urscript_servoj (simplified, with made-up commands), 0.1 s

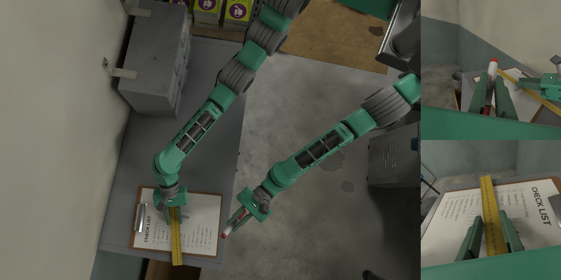R joints 13 15 36 42 62 -65 140, 724 -261 1116, 71 43 -56, 52 -86 0, 33. L joints -30 -15 91 5 77 12 98, 649 -87 1207, 93 -33 -13, -34 -94 0, 16. Torso joints 517. Base. Camera 578 -197 2102, -18 -8 -98, -44 90 1
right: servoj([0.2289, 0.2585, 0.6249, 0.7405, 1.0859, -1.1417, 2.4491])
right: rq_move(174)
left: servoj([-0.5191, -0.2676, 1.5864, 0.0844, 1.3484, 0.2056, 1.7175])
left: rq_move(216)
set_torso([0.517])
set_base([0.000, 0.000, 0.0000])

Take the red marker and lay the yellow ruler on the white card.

right: servoj([0.2284, 0.2605, 0.6292, 0.7211, 1.0891, -1.1307, 2.4340])
right: rq_move(188)
left: servoj([-0.5570, -0.2007, 1.5599, 0.0493, 1.6302, 0.2851, 1.4164])
left: rq_move(231)
set_torso([0.519])
set_base([0.000, 0.000, -0.0003])
